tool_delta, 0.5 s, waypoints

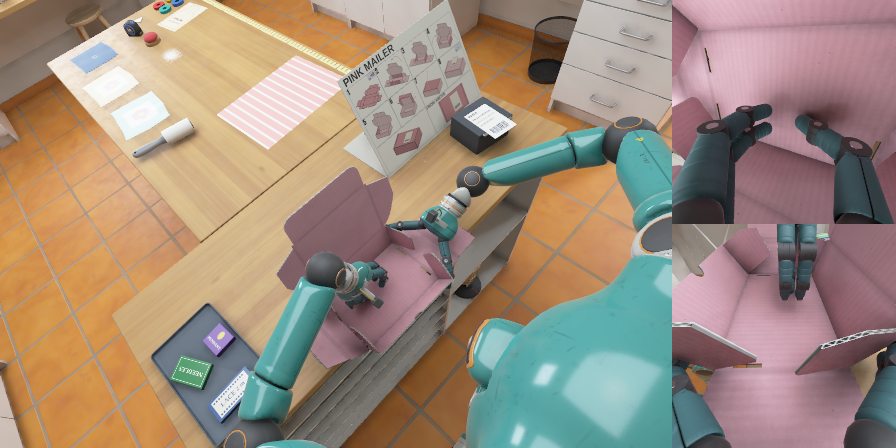R 28 838 435, -68 46 -57, -67 -7 74, 126, tips 0 -102 125, 12 103 128, -12 102 129. L -66 831 370, 27 93 25, -69 37 -63, 25, tips 0 21 144, 12 -21 146, -12 -21 146. Base. Camera 1697, -15 82 55, 98 18 0

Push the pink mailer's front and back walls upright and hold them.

R506500497502500502500t500504503i500496503m500497503 L501505506500501500514t500514504i500500500m500500500 B500500500
